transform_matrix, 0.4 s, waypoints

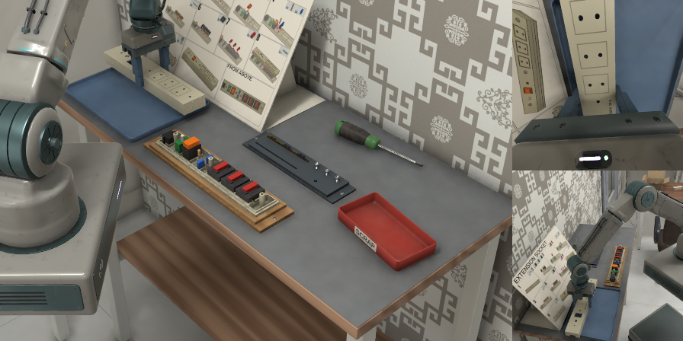R 177 586 42, 0 0 -100, -75 -66 0, 58. Base. Camera 434 -976 951, -1 80 -60, 100 1 -1
matrix: 0.659 -0.752 -0.004 0.177 -0.752 -0.659 -0.002 0.586 -0.001 0.005 -1.000 0.042; gripper: 0.058
base: 0.000 0.000 0.000

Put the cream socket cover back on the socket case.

matrix: 0.659 -0.752 -0.005 0.207 -0.752 -0.659 0.005 0.536 -0.007 0.000 -1.000 0.082; gripper: 0.052
